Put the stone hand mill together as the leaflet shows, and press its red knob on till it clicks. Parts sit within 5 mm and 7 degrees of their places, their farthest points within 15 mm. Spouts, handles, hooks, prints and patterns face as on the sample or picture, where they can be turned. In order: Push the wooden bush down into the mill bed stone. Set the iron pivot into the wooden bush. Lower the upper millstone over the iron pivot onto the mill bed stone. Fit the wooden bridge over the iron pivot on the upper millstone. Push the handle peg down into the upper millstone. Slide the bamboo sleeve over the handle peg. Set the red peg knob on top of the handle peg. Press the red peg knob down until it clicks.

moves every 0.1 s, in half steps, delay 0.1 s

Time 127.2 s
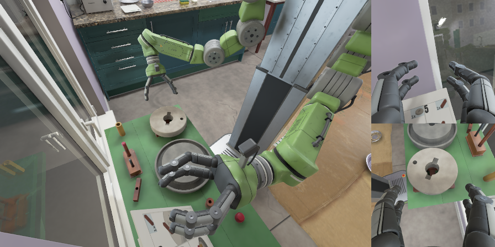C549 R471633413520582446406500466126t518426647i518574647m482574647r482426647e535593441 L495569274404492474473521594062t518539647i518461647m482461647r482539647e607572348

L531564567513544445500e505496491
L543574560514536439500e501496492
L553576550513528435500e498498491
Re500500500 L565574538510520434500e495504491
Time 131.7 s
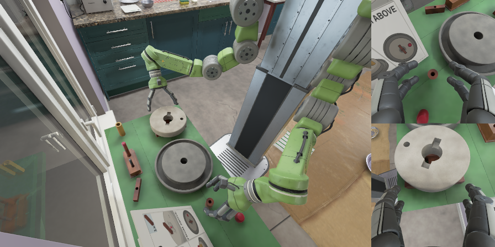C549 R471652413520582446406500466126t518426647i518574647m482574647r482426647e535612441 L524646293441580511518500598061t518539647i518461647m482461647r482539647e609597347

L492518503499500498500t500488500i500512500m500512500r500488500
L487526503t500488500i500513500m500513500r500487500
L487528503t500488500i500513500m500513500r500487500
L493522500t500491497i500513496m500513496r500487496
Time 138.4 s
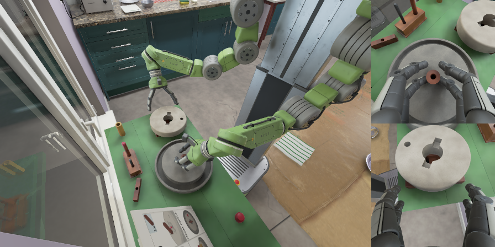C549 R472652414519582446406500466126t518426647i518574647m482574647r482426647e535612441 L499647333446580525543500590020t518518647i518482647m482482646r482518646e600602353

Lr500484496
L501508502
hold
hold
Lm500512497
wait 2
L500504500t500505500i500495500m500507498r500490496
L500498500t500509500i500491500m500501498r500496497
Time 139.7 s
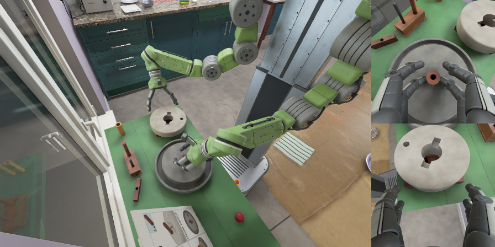C549 R471652414520582446406500466126t518426647i518574647m482574647r482426647e535612441 L499647333447581525543500590037t518527647i518474647m482480645r482520645e600602353

Lm500495501r500502500
L503498500m500495502r500503501
L503494500r500505502
L501488502r500505502
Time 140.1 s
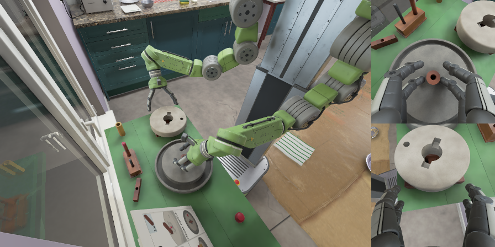C549 R471652414520582446406500466126t518426647i518574647m482574647r482426647e535612441 L499646333447581525543500590037t518527647i518473647m482474647r482523645e600602353

L501476502r500504501
L500462503
L497462502500498500500
L497470502
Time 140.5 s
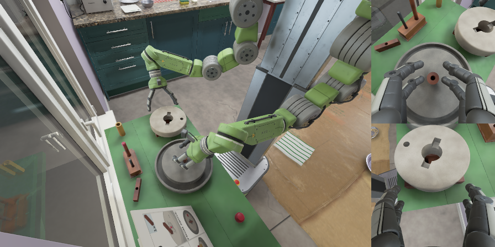C549 R471652414520582446406500466126t518426647i518574647m482574647r482426647e535612441 L498641334447581525543500590037t518527647i518473647m482474647r482527646e600601353

L501482502
hold
L503498500
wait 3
L500504500501502502500t500494500i500505500m500506500r500495500
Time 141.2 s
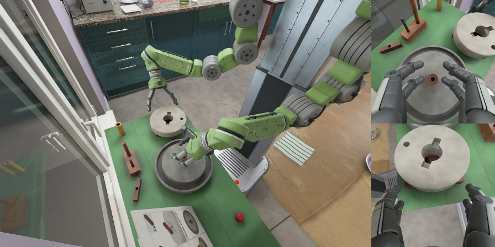C549 R471652414520582446406500466126t518426647i518574647m482574647r482426647e535612441 L498638334447581525542500591037t518527647i518473647m482474647r482527646e599599352

L500506500
L500504500t500494500i500505500m500506500r500495500
Lt500494500i500505500m500506500r500495500
L503500500t500494500i500505500m500506500r500495500
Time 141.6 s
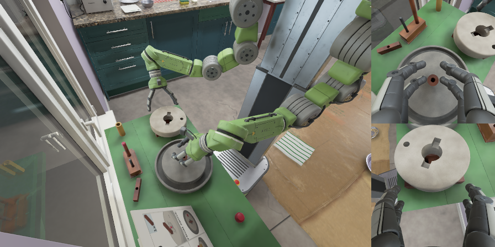C549 R471652413520582446406500466126t518426647i518574647m482574647r482426647e535612441 L497639334446580526543500590024t518519647i518479647m482481647r482521646e599599352

Lt500494500i500505500m500506500r500495500
Lt500494500i500505500m500506500r500495500
Lt500494500i500505500m500506500r500495500
Lt500494500i500505500m500501500r500495500
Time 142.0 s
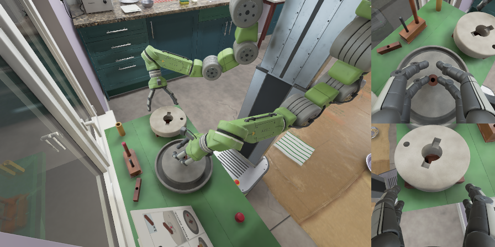C549 R471652414520582446406500466126t518426647i518574647m482574647r482426647e535612441 L497639334446580526543500590012t518512647i518484647m482486647r482516647e599599352

Lt500494500i500505500m500501499r500495500
L503504500t500495500i500505500r500495500
L503510500i500506500r500495500
L503518500i500506500r500495500
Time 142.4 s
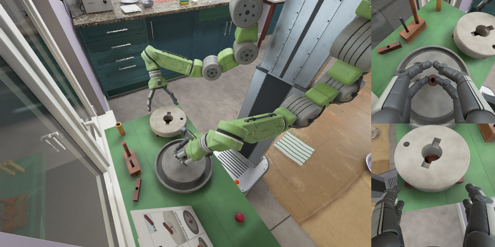C549 R471652414520582446406500466126t518426647i518574647m482574647r482426647e535612441 L497639334446580526543500590000t518505647i518490647m482486647r482511646e599599352

L504528499t500499499r500495500
L504538499i500504499
L504546499t500498499r500499501
L507548502t500494498i500508497m500505499r500501500
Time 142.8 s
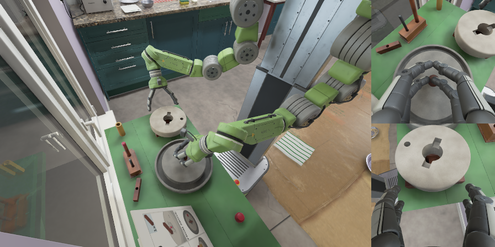C549 R471652414520582446406500466126t518426647i518574647m482574647r482426647e535612441 L497641334445580525543501590000t518506647i518493648m482487646r482503645e599600352

L510552503r500501500
L509550505i500507497
L509546505
L509546505
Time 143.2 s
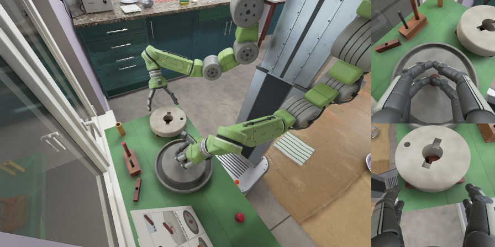C549 R472652414519582446406500466126t518426647i518574647m482574647r482426647e535612441 L497644333444580524543502590000t518505647i518493648m482489644r482504644e600602352

hold
L508538507t500496498
L506528505i500506497
L505520506
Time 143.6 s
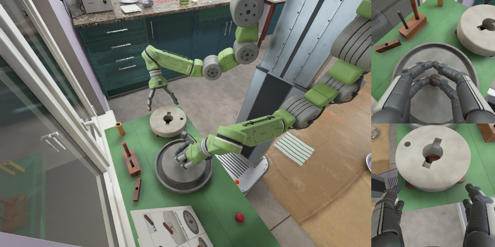C549 R472652414519582446406500466126t518426647i518574647m482574647r482426647e535612441 L497644333445580524543502590000t518505647i518493647m482489644r482504644e600602352

L505512506
L505512506
hold
L505512506t500497498i500505497
hold
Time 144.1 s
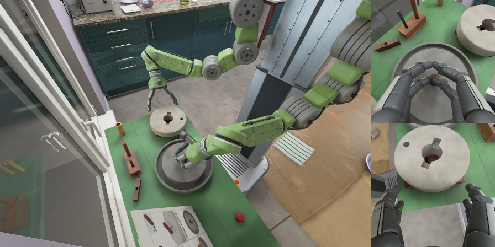C549 R471652413520582446406500466126t518426647i518574647m482574647r482426647e535612441 L497644333446580525543501590000t518505647i518493647m482489645r482504645e600601352

hold
Lt500497498i500505498
hold
L504502505t500503499i500499499m500500501r500505501
L501490504t500513500i500489500m500493501r500514502
L485476504503494500500t500519500i500482500m500489501r500519502
L466468498502486506500t500516501i500484501m500489501r500518502
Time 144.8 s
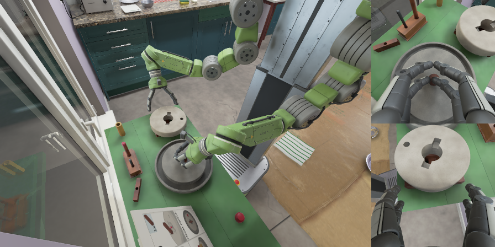C549 R471652413520582446406500466126t518426647i518574647m482574647r482426647e535612441 L497643334446581525542500591010t518514646i518487646m482485646r482511646e599600352

L441478492502478509500t500508500r500510500
L420492488503472510500r500504500
L407500488503468510500i500499500m500499500
L407506488501466512500
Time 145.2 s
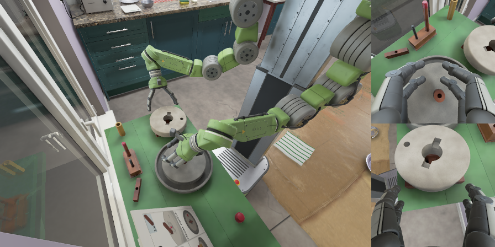C549 R471652414519582446406500466126t518426647i518574647m482574647r482426647e535612441 L485639332440577518529500596034t518525646i518475647m482476647r482524646e593599351

L411508490501468512500t500499500
L420510491501472512500
L432516494500478510500i500501500
L445522497500486507500
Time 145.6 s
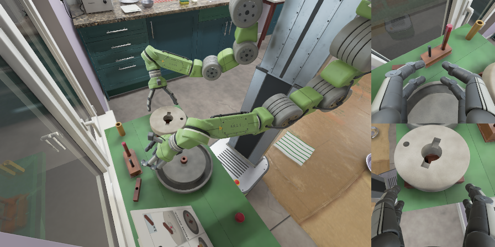C549 R471652414520582446406500466126t518426647i518574647m482574647r482426647e535612441 L463641329431572504506500600033t518524646i518475647m482476647r482524647e579598350

L458528497500492503500
L468528497
L476526498
L484518499
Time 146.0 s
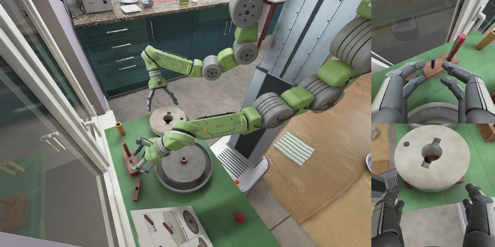C549 R471652414519582446406500466126t518426647i518574647m482574647r482426647e535612441 L454647329430571501501500600032t518524646i518476647m482476647r482524647e572596349

L493510500
hold
hold
hold
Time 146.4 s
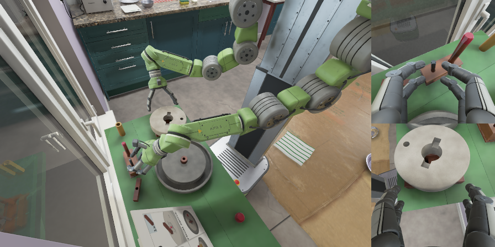C549 R471652414520582446406500466126t518426647i518574647m482574647r482426647e535612441 L452650329430571501501500600032t518524646i518476647m482476647r482524647e570596349

hold
L501504502500500503500t500498500i500503500m500503500r500497500
L500508500t500496500i500505500m500505500r500495500
Lt500496500i500505500m500505500r500495500
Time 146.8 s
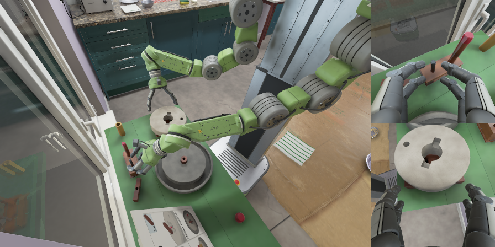C549 R471652414520582446406500466126t518426647i518574647m482574647r482426647e535612441 L452651329429571501501500600028t518522646i518478647m482478647r482522647e570597349

Lt500496500i500505500m500505500r500495500
L503500500500502500500t500496500i500505500m500505500r500495500
Lt500496500i500505500m500505500r500495500
L504498499t500496500i500505500m500505500r500495500
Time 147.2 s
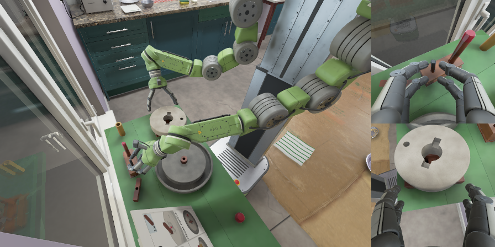C549 R471652414520582446406500466126t518426647i518574647m482574647r482426647e535612441 L452651329429571501501500600018t518518646i518483647m482484647r482517647e570597349

Lt500496501i500505500m500505500r500495500
L503498500t500496501i500506500m500505500r500495500
Lt500495500i500506500m500505500r500495500
Lt500494500i500506500m500505500r500495500
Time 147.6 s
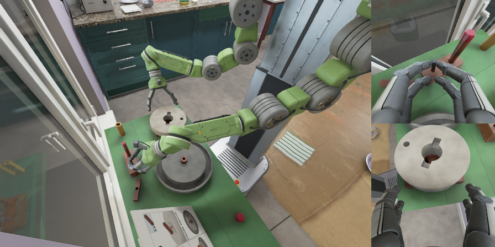C549 R471652414520582446406500466126t518426647i518574647m482574647r482426647e535612441 L452651329429571501501500600008t518513647i518489647m482489647r482511647e570597349

Lt500499499i500501499m500506500r500495500
Lt500493497i500510496m500508497r500493497
Lt500481490i500528484m500523486r500477486
Lt500471483i500540472m500535473r500464474
